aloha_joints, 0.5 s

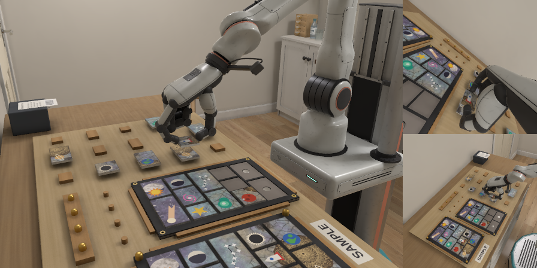R joints -9 -9 124 -28 31 18, 575 64 71, 5 -4 -100, 100 -4 5, 25, tips 24 33 155, 24 97 157, 9 63 93, -14 59 83, -31 58 75. Torso joints 380. Base. Camera 910 820 442, -41 -82 -39, -89 45 0
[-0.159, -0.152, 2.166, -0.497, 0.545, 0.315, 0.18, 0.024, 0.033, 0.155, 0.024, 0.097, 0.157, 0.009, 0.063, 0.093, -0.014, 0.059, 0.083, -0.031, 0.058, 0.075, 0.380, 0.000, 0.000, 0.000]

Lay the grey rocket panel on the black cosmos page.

[-0.476, -0.140, 2.177, -0.850, 0.672, 0.805, 0.07, 0.024, 0.038, 0.154, 0.025, 0.092, 0.155, 0.009, 0.063, 0.093, -0.015, 0.060, 0.082, -0.030, 0.058, 0.075, 0.380, 0.000, 0.000, 0.000]
